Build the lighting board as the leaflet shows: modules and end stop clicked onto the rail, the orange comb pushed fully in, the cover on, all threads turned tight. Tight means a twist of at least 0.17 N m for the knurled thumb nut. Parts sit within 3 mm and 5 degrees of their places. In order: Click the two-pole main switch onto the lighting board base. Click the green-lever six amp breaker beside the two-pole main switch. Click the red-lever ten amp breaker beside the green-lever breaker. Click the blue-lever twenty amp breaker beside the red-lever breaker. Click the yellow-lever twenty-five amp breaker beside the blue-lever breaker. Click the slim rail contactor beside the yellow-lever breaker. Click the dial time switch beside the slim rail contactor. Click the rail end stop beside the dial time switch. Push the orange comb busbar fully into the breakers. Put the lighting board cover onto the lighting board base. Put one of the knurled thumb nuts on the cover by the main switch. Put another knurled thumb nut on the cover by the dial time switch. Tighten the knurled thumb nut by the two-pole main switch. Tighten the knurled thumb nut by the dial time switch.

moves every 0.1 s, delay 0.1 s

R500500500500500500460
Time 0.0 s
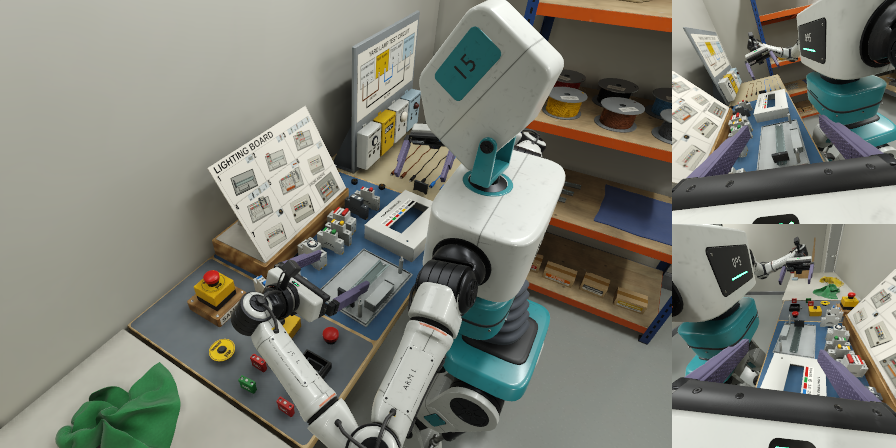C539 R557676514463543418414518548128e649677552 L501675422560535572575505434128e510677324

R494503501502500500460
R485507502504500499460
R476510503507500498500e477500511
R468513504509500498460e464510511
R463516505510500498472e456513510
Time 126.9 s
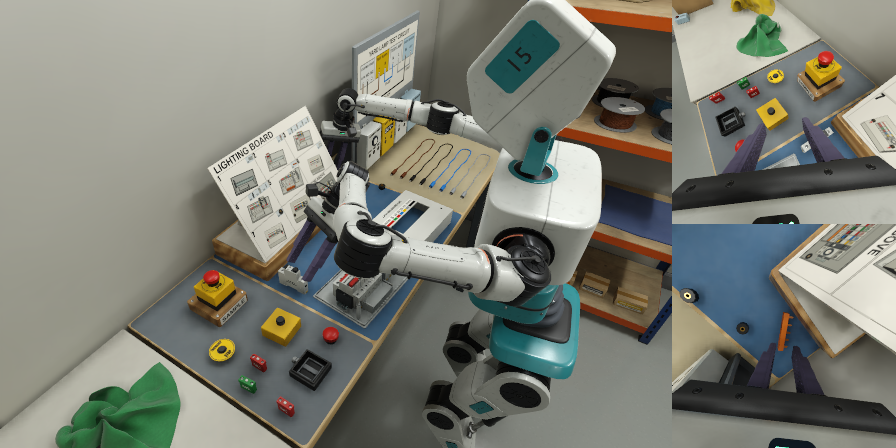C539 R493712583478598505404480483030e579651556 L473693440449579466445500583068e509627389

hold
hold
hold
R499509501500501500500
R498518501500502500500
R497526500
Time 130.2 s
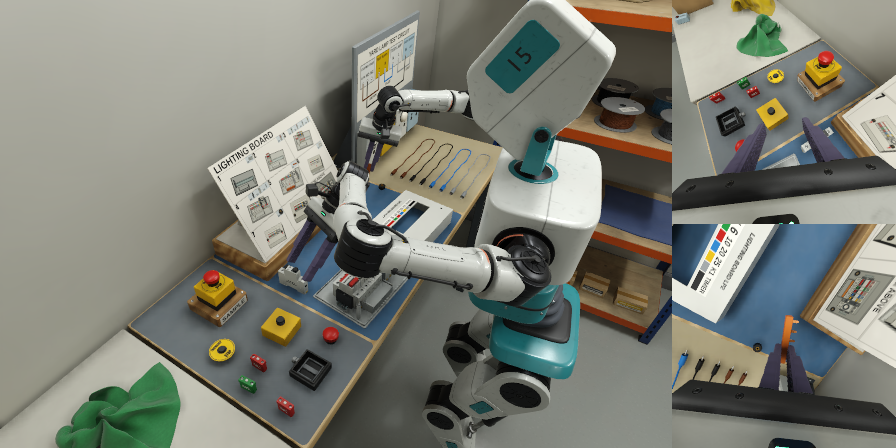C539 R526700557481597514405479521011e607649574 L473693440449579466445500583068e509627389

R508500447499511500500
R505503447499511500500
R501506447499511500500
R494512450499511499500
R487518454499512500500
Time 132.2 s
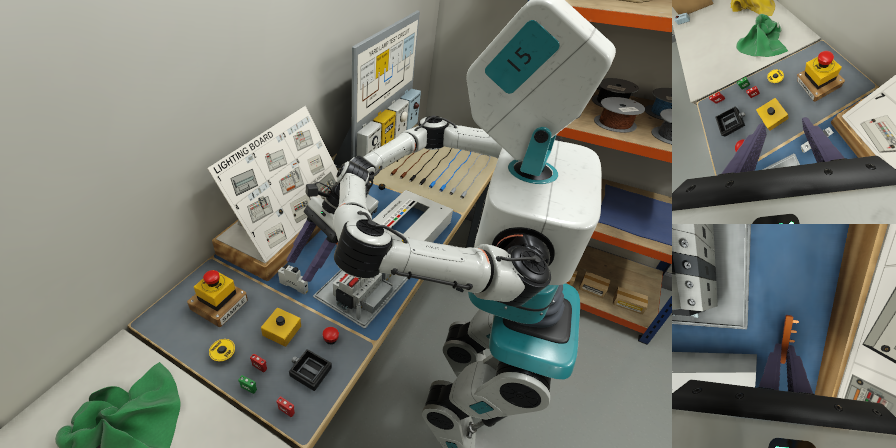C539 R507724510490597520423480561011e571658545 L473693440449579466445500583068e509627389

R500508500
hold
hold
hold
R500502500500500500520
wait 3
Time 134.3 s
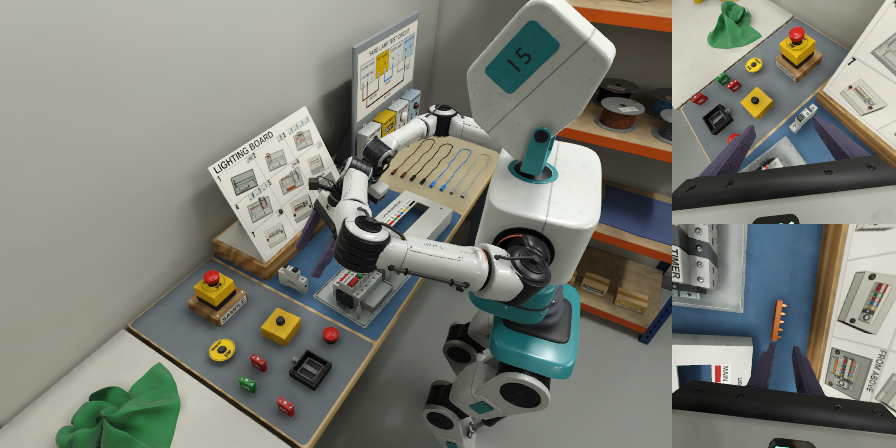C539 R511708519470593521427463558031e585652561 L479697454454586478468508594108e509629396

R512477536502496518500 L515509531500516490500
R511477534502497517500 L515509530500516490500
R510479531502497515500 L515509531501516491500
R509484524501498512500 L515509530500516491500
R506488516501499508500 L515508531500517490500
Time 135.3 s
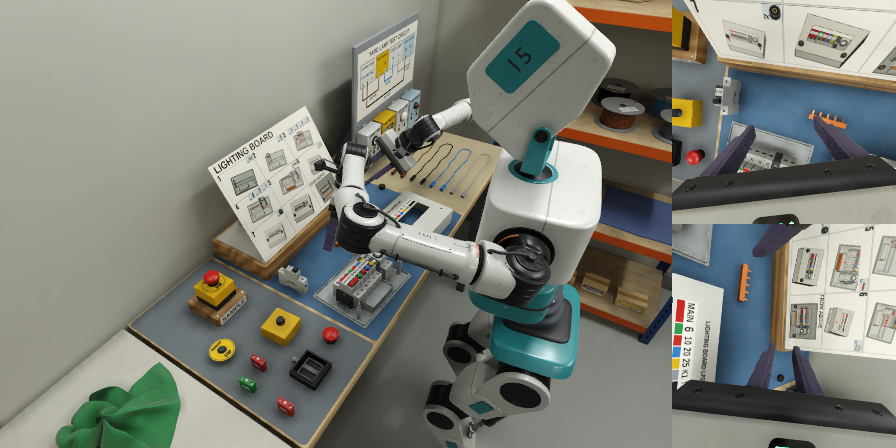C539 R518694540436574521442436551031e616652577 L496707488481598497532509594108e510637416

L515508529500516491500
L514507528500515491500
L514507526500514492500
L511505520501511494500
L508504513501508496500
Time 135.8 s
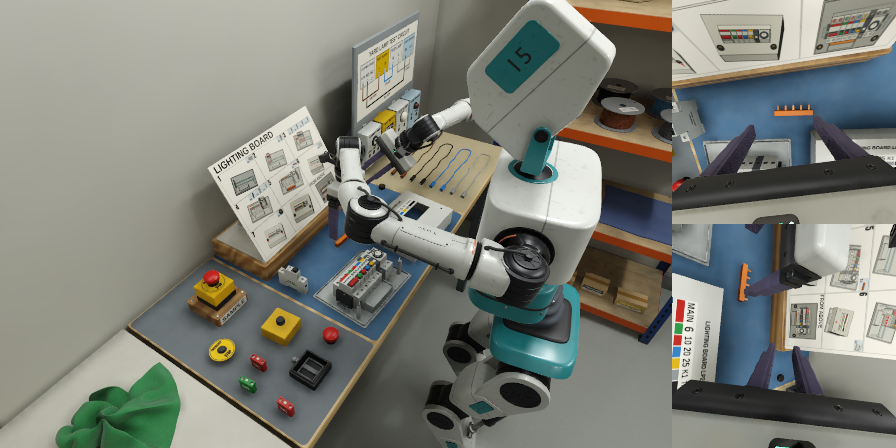C539 R518694540437574521442436551031e616652577 L503711501496600499556503583108e514642427

L503502507
hold
L500500500500500500500
hold
hold
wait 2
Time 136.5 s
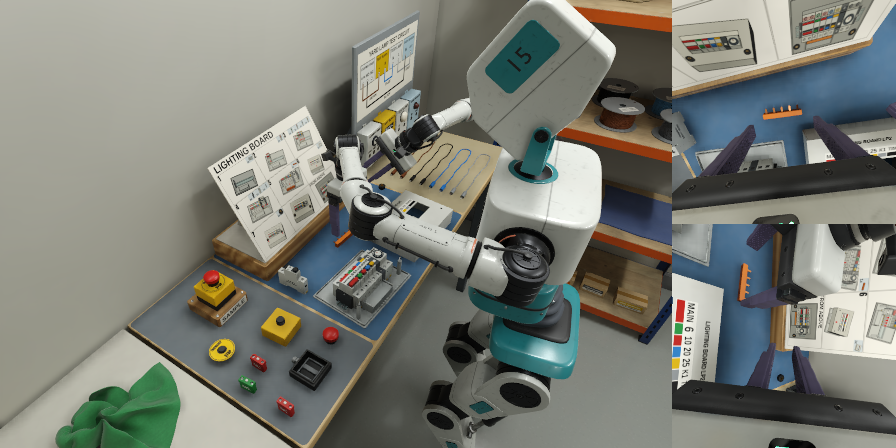C539 R518694540437574521442436551031e616652577 L506712505500600500562500578108e516644431

hold
L499508499500501500500
L498518499
L498525499
L499527499
L500524500
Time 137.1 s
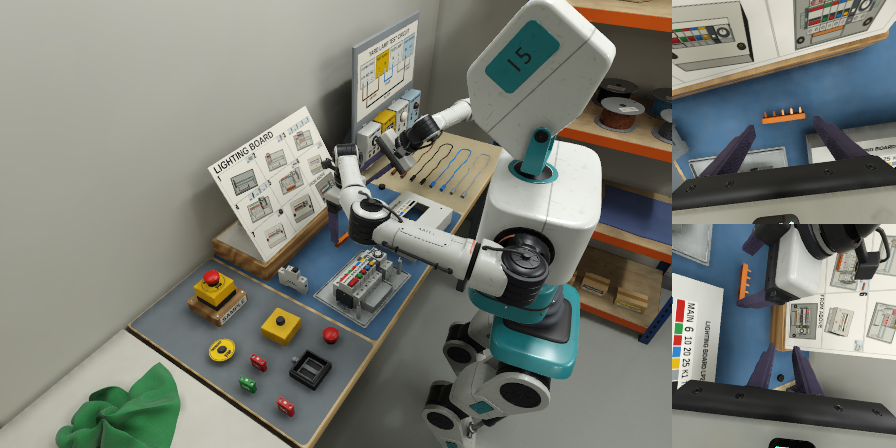C539 R518694540437574521442436551031e616652577 L505722504500600500563500578108e515649431

L500517500
L500509500
hold
hold
L500499500500500500460
L500499500500500500460
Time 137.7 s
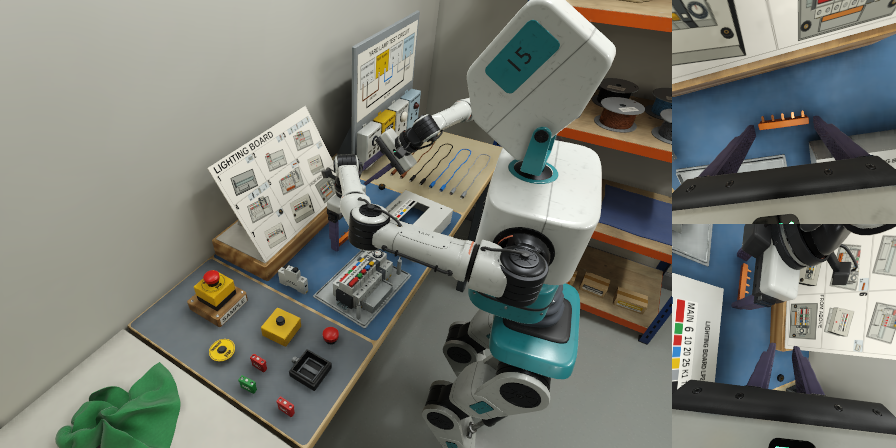C539 R518694540437574521442436551031e616652577 L505726504500600500563500578108e515651431

L500500500500500500460
L500500500500500500460
L500500500500500500490
L500500500500500500490
L500500500500500500490
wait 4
L500488500
L501475497
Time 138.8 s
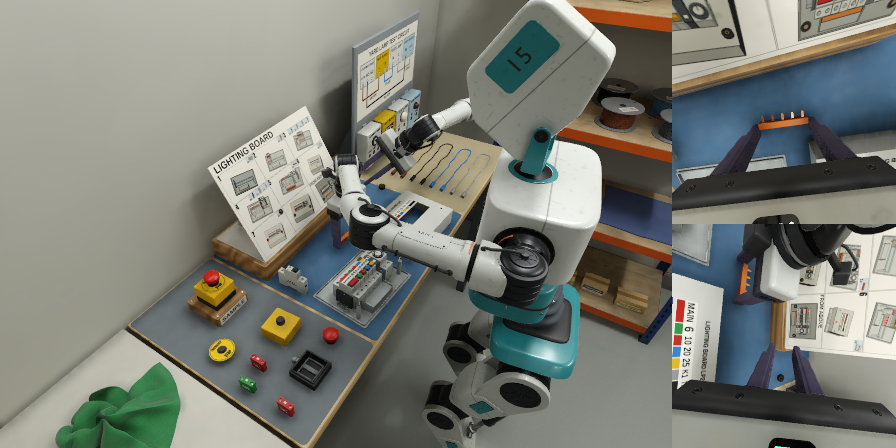C539 R518694540437574521442436551031e616652577 L505726504500600500563500578088e515650431

R500500500 L504465488
L508460478
L511461468
L513465462
L515472457
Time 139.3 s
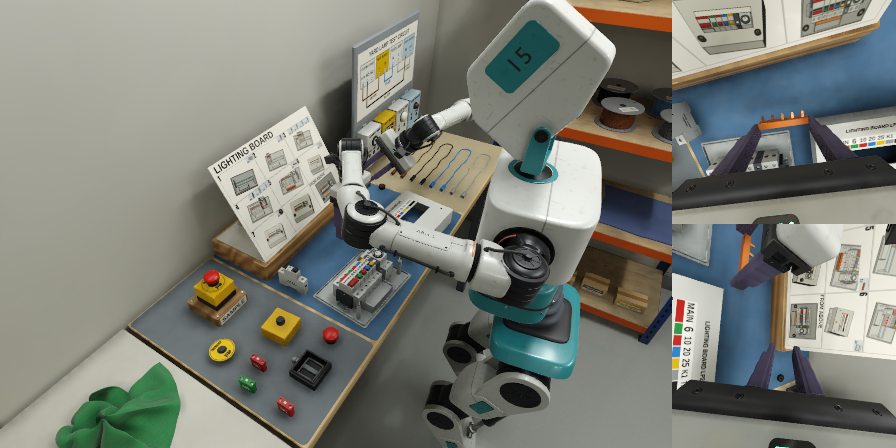C539 R518694540437574521442436551031e616652577 L509707494499600501563500578088e510639416

L516478453
L518487450
L518494448
L518498448
L518501448499499499500
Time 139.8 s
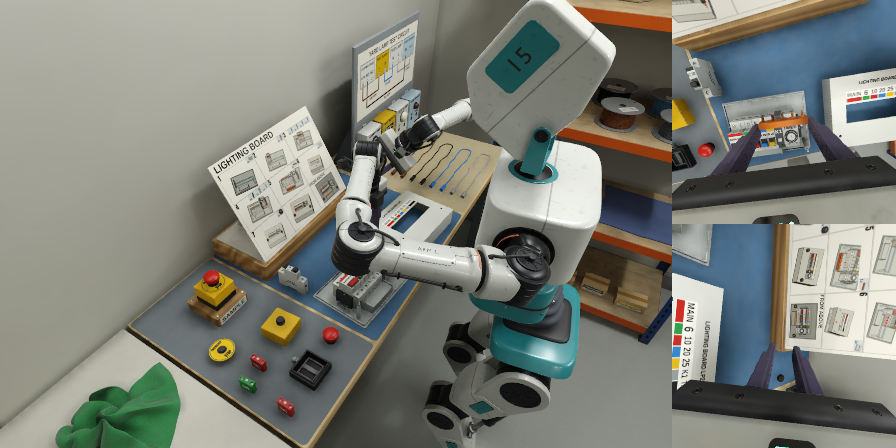C539 R518694540437574521442436551031e616652577 L517698470499600501563500578088e507635396

L518506449e505501452
L517512452
L514524462
L509534474
L505533487
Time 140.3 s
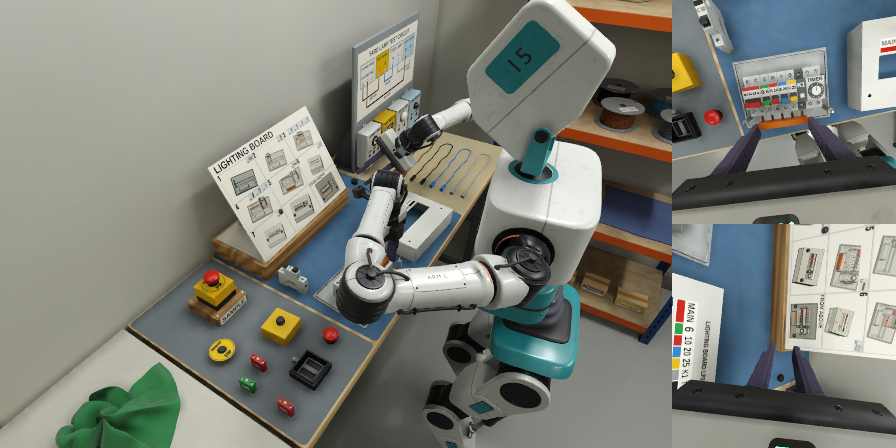C539 R518694540437574521442436551031e616652577 L526706443500600500562500578088e510640369

L502525496
L501513499
hold
hold
hold
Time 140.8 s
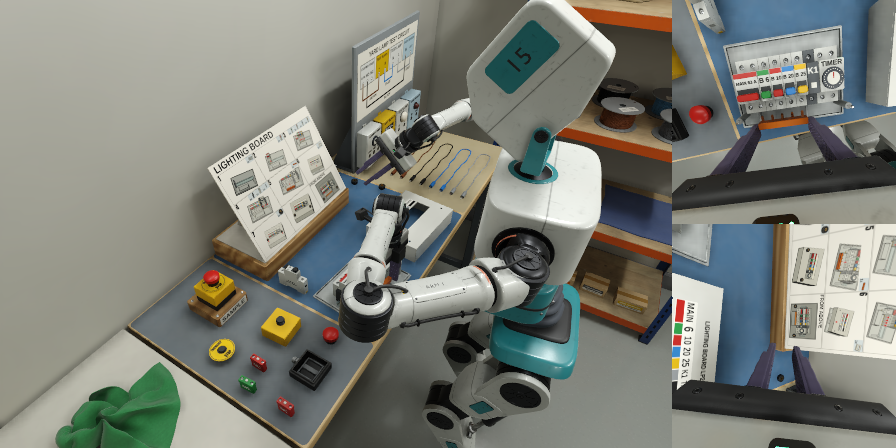C539 R518694540437574521442436551031e616652577 L527714441500600500562500578088e510644368

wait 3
L499504502
L498509504
L498509503
L498507501
L499507500
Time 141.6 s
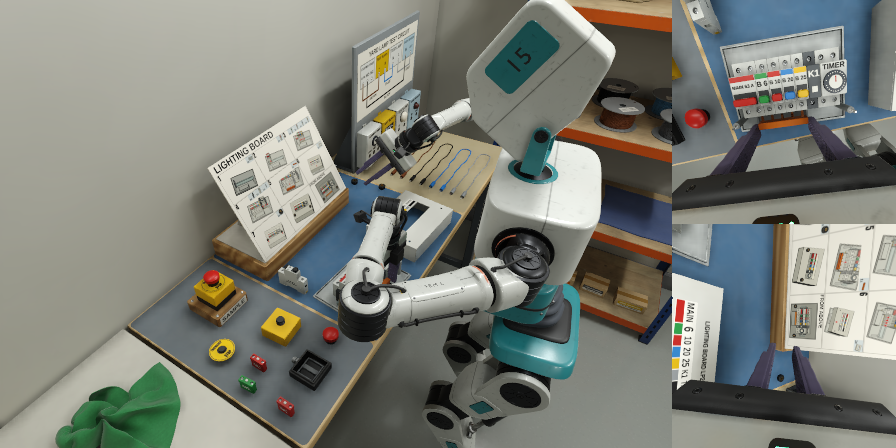C539 R518694540437574521442436551031e615652577 L526718442500600500562500578088e509646370

L500507500
L500505501
hold
hold
L497501502
L494501505
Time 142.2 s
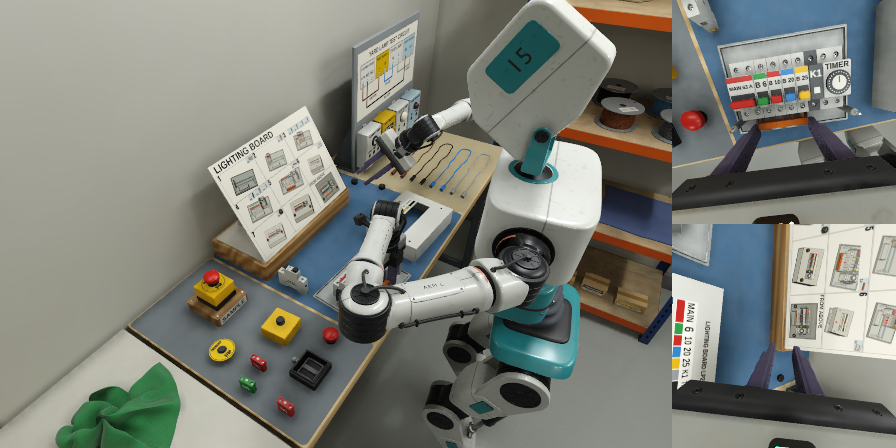C539 R518694540437574521442436551031e615652577 L526720442500600500562500578088e509646370

L492501506
L493501506
L496501503
L498501501
hold
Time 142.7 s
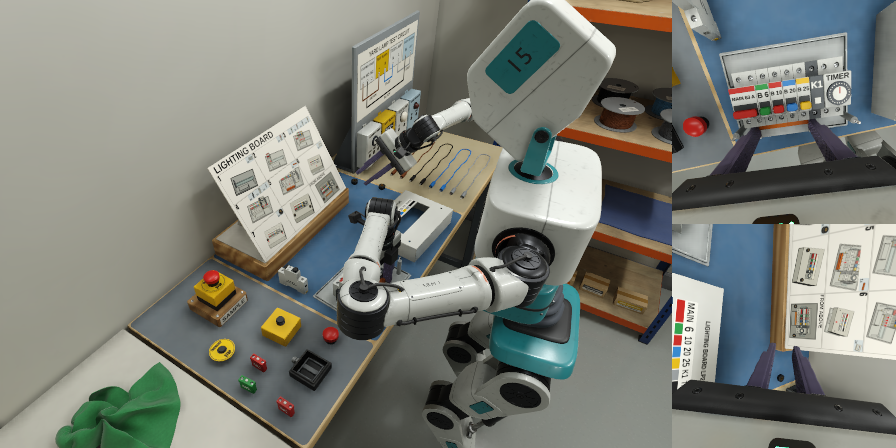C539 R518694540437574521442436551031e616652577 L524720445500600500562500578088e509647372

hold
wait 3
L498501501501500500511
hold
hold
L499501501500500500500
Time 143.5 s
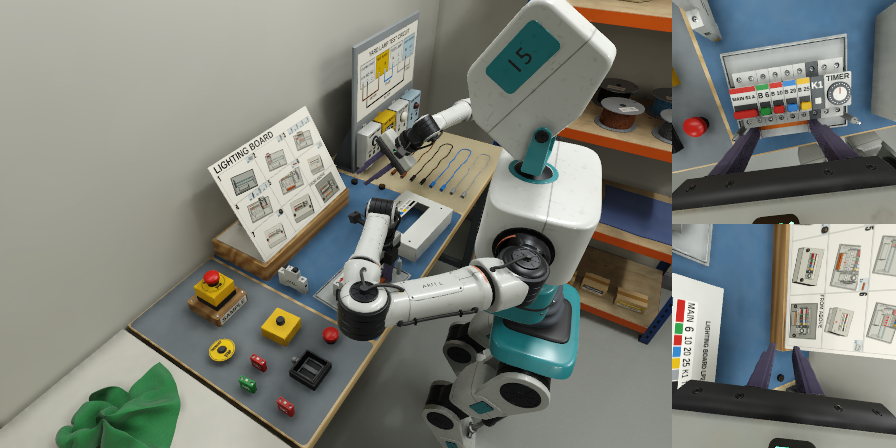C539 R518694540437574521442436551031e616652577 L523720445500600500562500578099e509647371

hold
hold
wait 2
R503490499496499499540 L500488500
R508481498492498497540 L500475502501500500491
R524482498489496496540 L504465511503500498500e501481503
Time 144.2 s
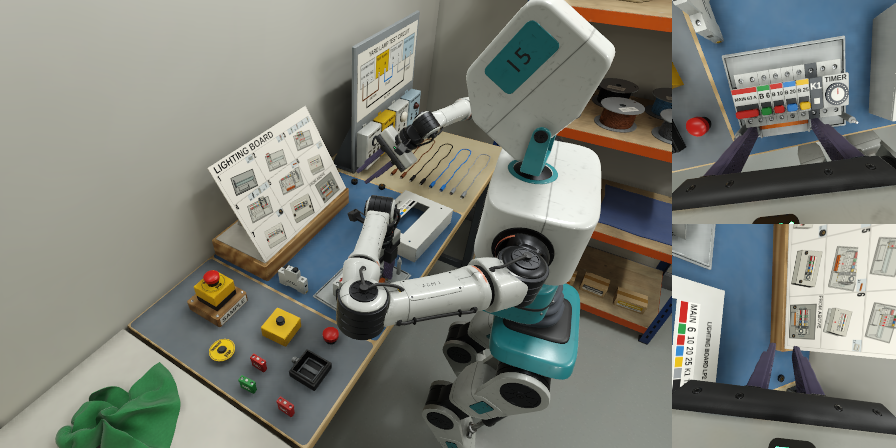C539 R520690540438577516440440553031e618650577 L523715445500600501562499578099e509645371

R540490497486495494540 L508460522506500495500
R550496497485495494540 L512462534509500492500
R554500496485495494540 L515468542512500490500
R556502496486495493500 L517477548513500489500
R557502496486495492500 L518486552513500489500
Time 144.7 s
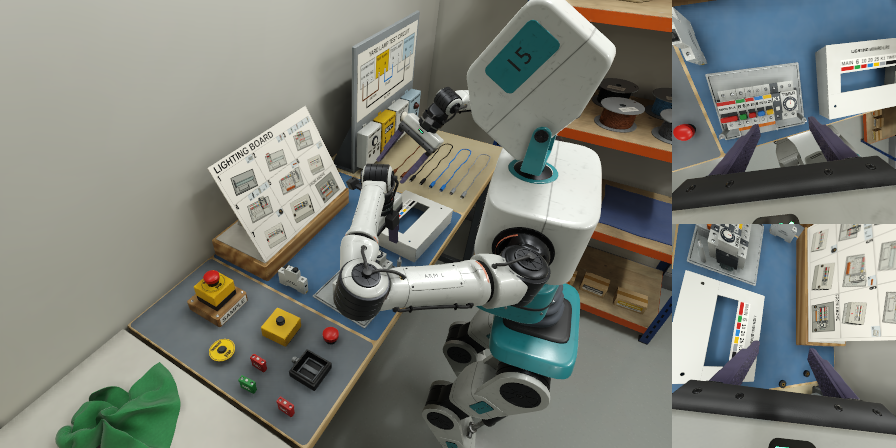C539 R546687538446584490430462560090e647650578 L530696464515597518560476576090e508640378

R555506496485495492500 L518496554513500490500
R551511496484495492500 L518504554514500490500
R540520496484495492500 L517510550513500490500
R527528496486495493500 L515513544512499491500
R514529497489496494500 L511513534509499493500
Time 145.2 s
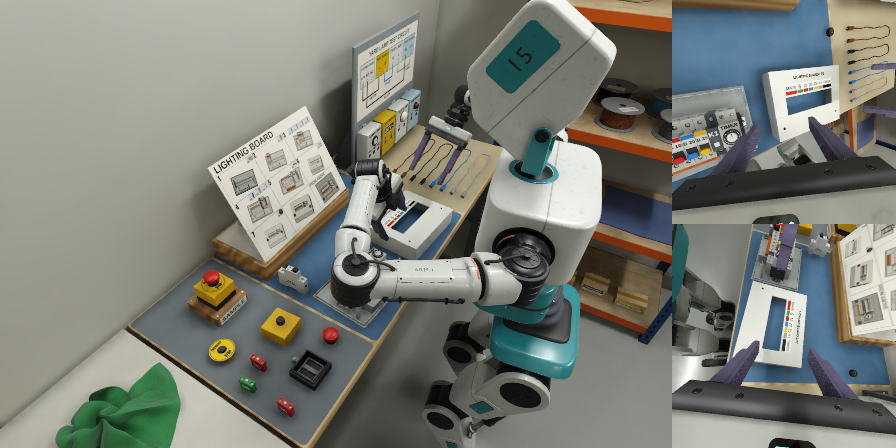C539 R569695536460583462421489560090e671649570 L540698492532586540553449568090e506650392

R506523498492500494500 L507511523507500496500e500511508
R502513499489517487500 L504506512504500498500e500505503
R501504500484535480500
R500500500481543477500
R500500500481544476500
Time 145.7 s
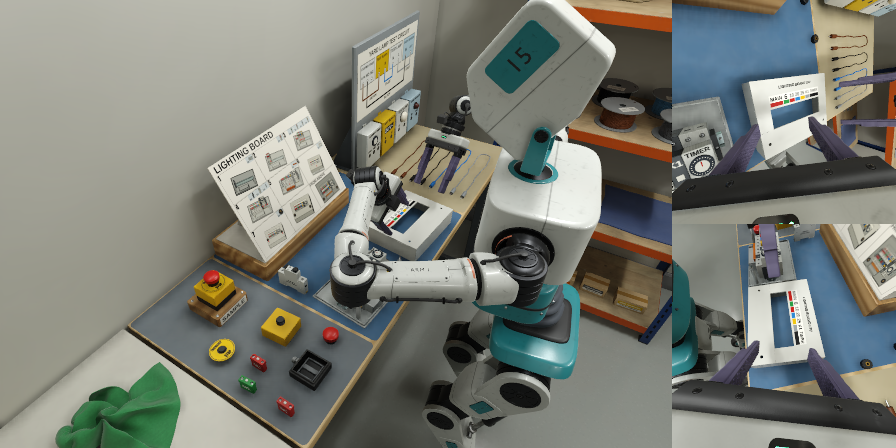C539 R571701535464582455454527585090e670649571 L542701498536582545551443564090e506653394

R500500500481544476500
R500500500481544476500
R500500500481544476500
R500500500482541478500
R500500500489525486500
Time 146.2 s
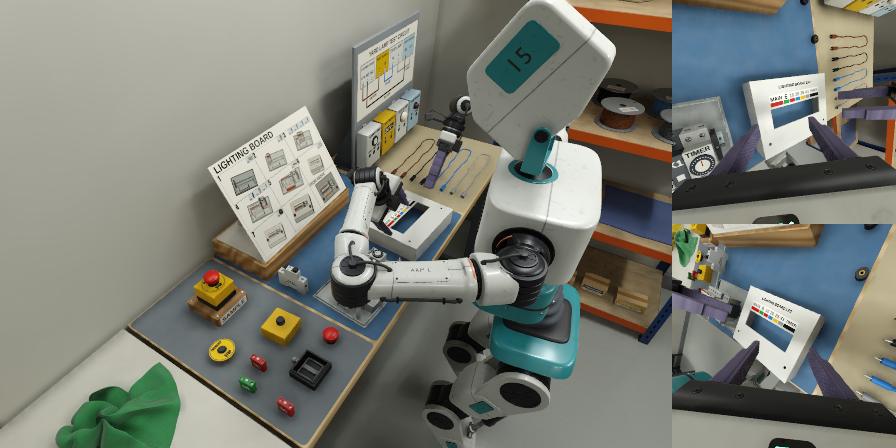C539 R571701535464582455536556574090e670648571 L542701498536582545551443564090e506653394

R500500500496509495500
hold
R500500500
hold
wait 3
R497510495 L499511499
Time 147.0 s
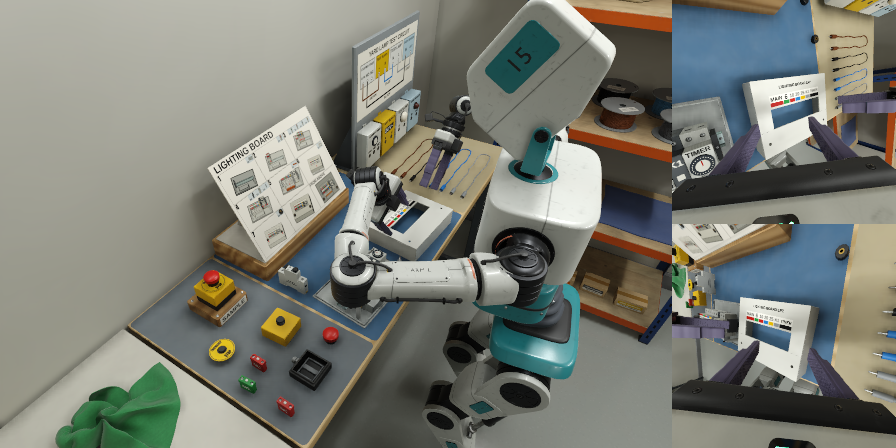C539 R571701536464582455551558564090e670648571 L542701498536582545551443564090e506653394

R494519491 L499521499
R494522492 L500523500500501500500
R496519495500501500500 L502519502
R496512495 L504511505
R496504494 L505503506
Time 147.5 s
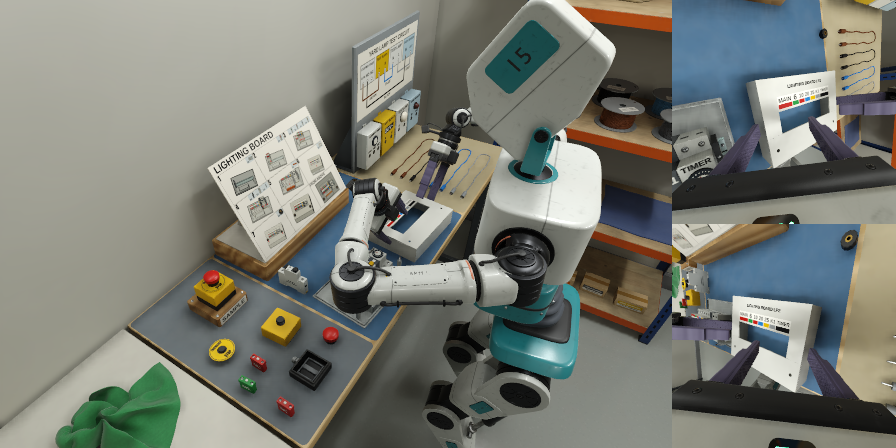C539 R568711532464582455551558564090e667650572 L542711499536582545551443564090e506658395

R495500494 L505500506
R495500494 L505500506
hold
hold
R496499495
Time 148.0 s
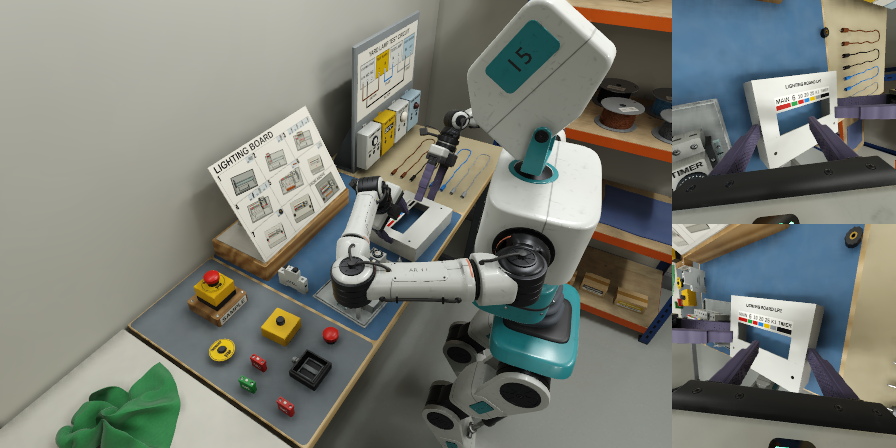C539 R567711531465583457552556564091e665650573 L543711500535583543552445565091e506657397

L505499504
R496497496 L505497504
R497488496 L505488504
R497476496 L505476504
R497463495 L505463504
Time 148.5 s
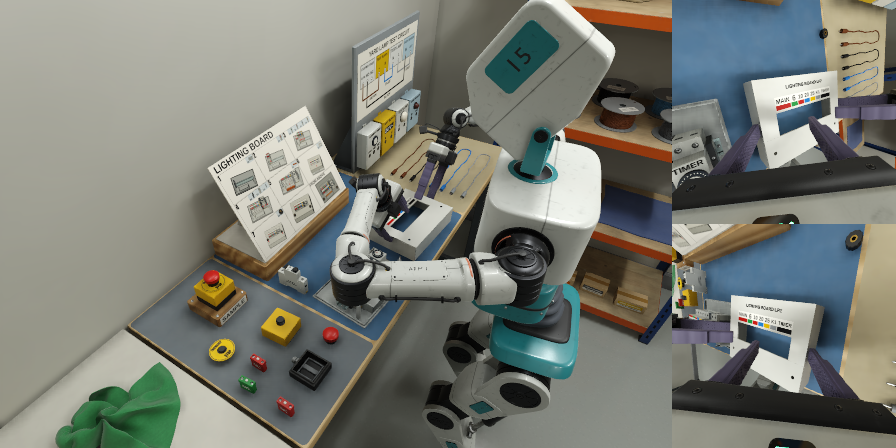C539 R567708531465583457553555565091e665650573 L543708500535583543552445565091e506656397

R496455494 L505454503
R492453489 L501452497
R486456481 L495455490
R478469469 L486469478
R471484459 L480483468
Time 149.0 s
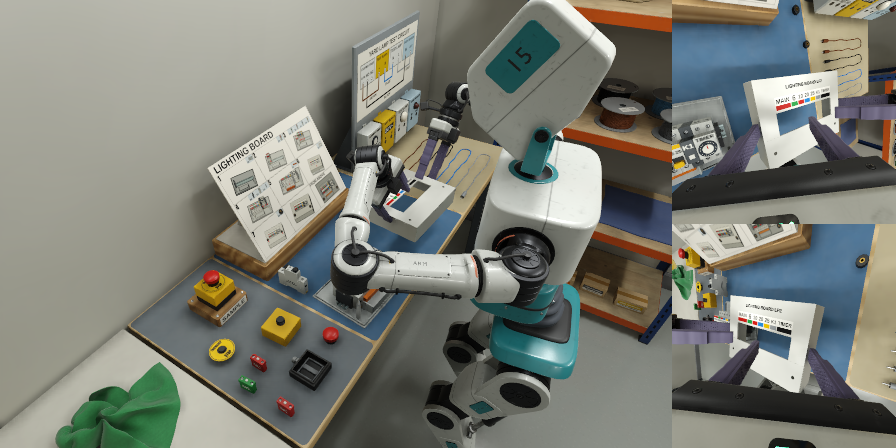C539 R563686524466584457553555565091e654651577 L539685494534584543552445565091e506645392

R468493454e448503509 L477493462
R468496453e446500504 L476497461503500498500
R468497453497499503500 L476498462
R468498453 L476498462502500498500
R467498453 L476499462
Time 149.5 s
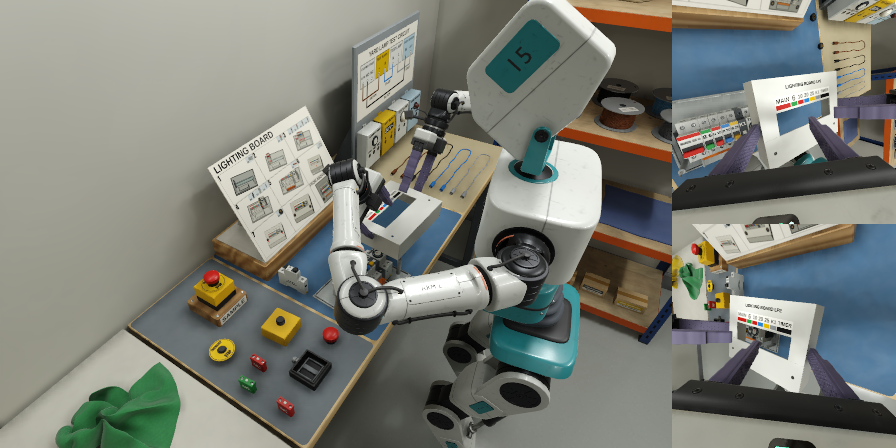C539 R549684504466584457552555565091e630652579 L525684474534583544552445565091e508647374

R467497453 L476499461
R467497453 L476499461
R468498454 L477499462502500498500
R469499456e455496478 L478500465e513502474
R472503460e464496478 L480505469e511502479
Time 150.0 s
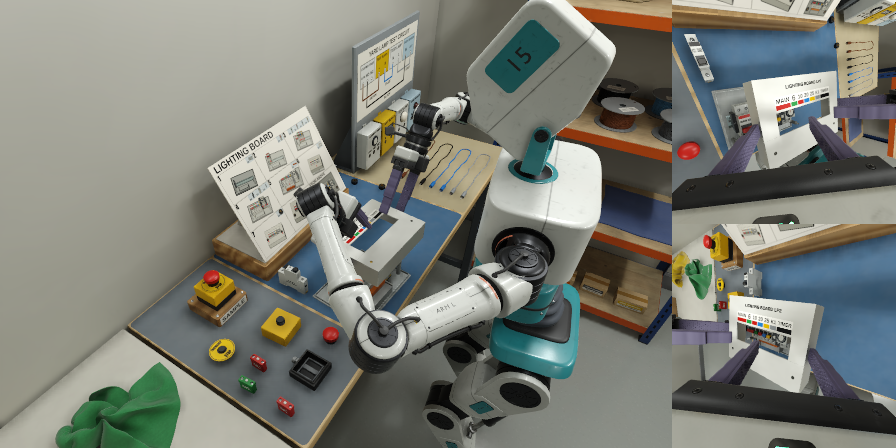C539 R533685482466584457552555565091e600651571 L509684451534583544551445566091e514650357

R479513471e478506485 L488515479e509505484
R487522482 L496524491
R493527491 L501529499
R496529494 L504530503
R496526496 L505527504
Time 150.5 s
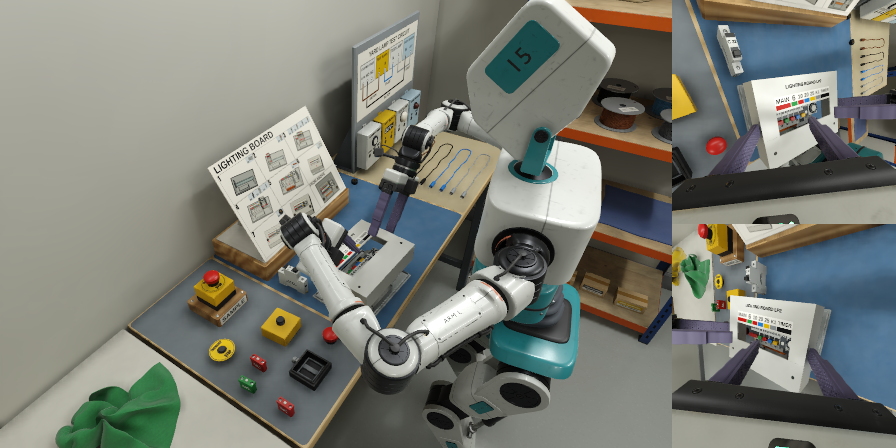C539 R527698472466583456552555565091e589656564 L503697441534583543551445566091e519654349

R496519496498500502500 L505521505
R497509496 L505511505
hold
hold
hold
hold
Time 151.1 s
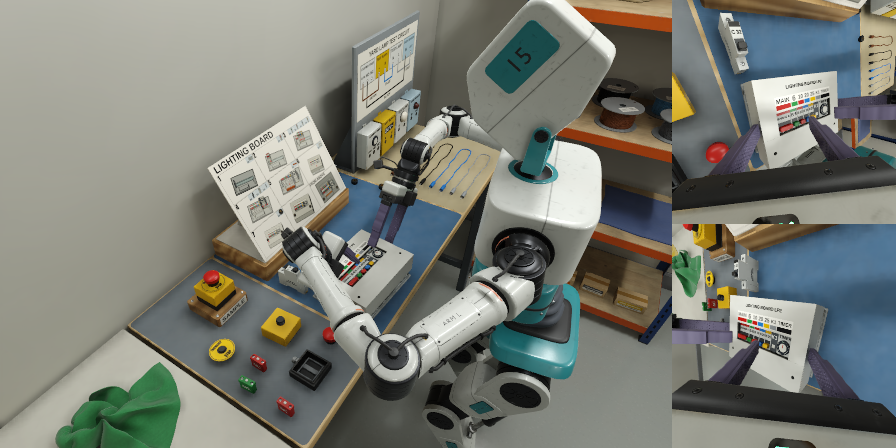C539 R527704472466584457552555565091e590659564 L503703442534584543551445566091e519655349

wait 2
R496499496 L505500505
R497501497 L505502505
R497502497 L505503505
R497501497 L505502505
R496500497 L504501506
hold
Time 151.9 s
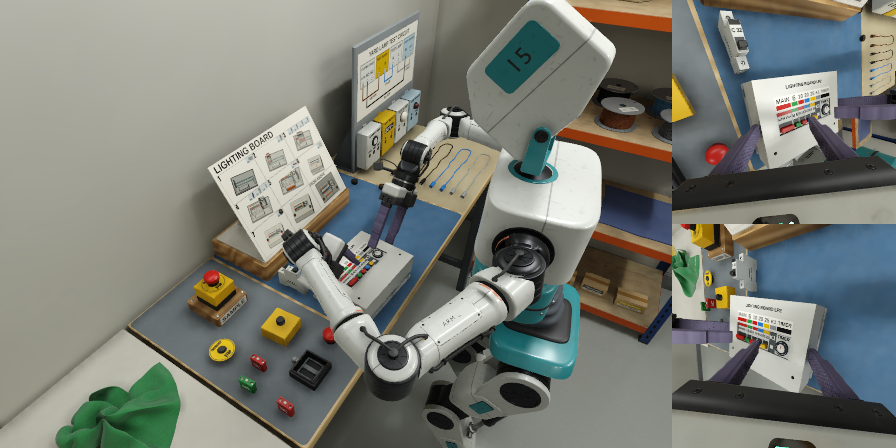C539 R527705472466583457552555565091e590660564 L503705442534583543551445566091e519656349

hold
R496498496 L504498504503501498500
R496498495
R497498495 L505499504
hold
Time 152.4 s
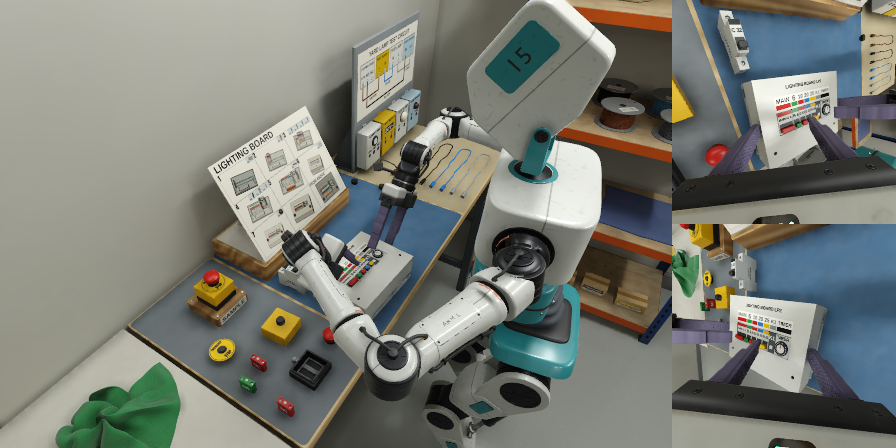C539 R527706472466584457552555565091e590660564 L503705442534583543551445565091e519656349

R498497497 L506498505
R497498497 L505498506
R496498497 L504499506
R496499496 L504501505
R496500496 L505502504
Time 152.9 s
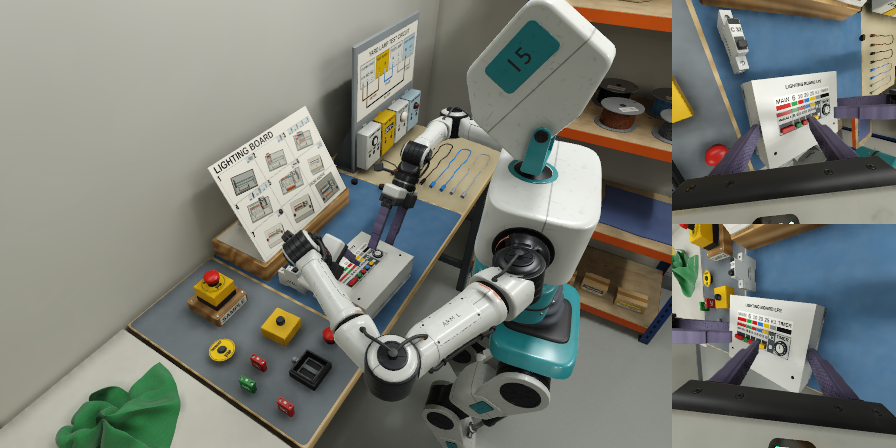C539 R527706472466584457552555565091e590660565 L503705442534583544552445565091e519656349

R496500496
hold
hold
hold
R497501496 L505502505
R497504496 L505505505
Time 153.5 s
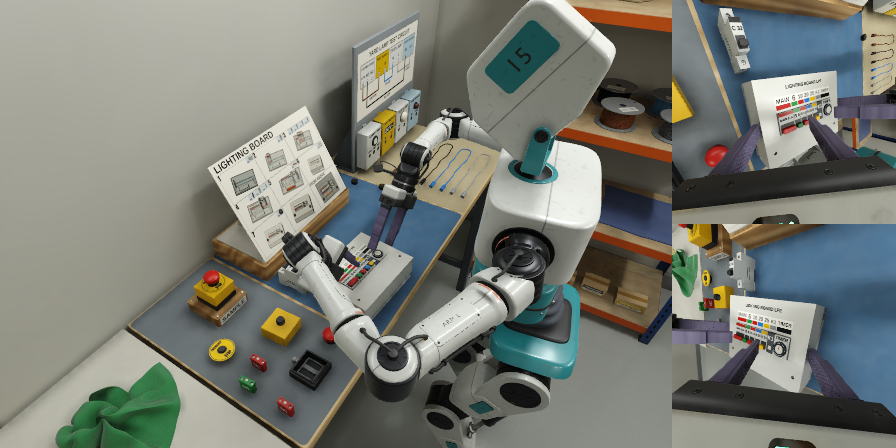C539 R527707472466584457552555565091e590660564 L503706442534583544551445565091e519656349

R496505496 L505506505
R496504496 L505505505
R496503496 L505504505
R496502496 L505503505
hold
